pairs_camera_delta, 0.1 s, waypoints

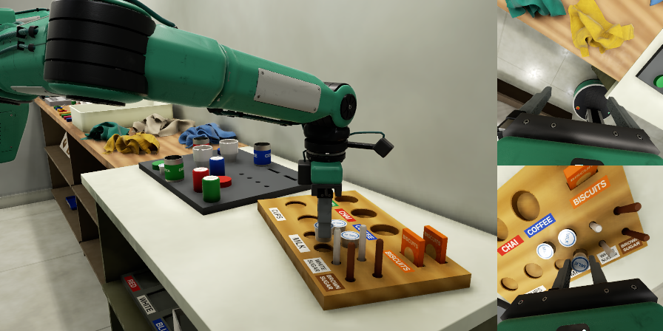R 130 103 753, 3 96 28, -13 28 -95, 34. L -560 -258 1426, 2 96 28, 79 15 -60, 110. Base. Camera 378, -2 -96 -28

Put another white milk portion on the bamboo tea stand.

R: position x=+0 y=+6 z=+2 rotation rx=-0.2 ry=+0.4 rz=+0.1 grip=-3 | L: position x=+0 y=+0 z=+1 rotation rx=+0.0 ry=+0.0 rz=-0.1 | base forward=+0 left=+0 turn_left=+0.0
